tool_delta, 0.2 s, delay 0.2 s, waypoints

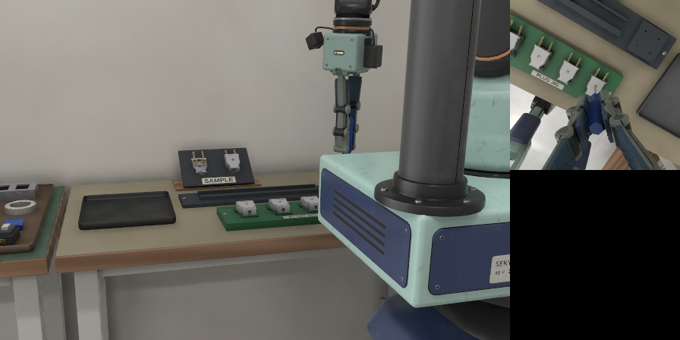R 160 193 977, -1 100 2, 53 -2 85, 16. Base. Camera 1179, 0 25 97, 100 -1 0

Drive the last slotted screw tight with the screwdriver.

R499503502497498611484 B500500500
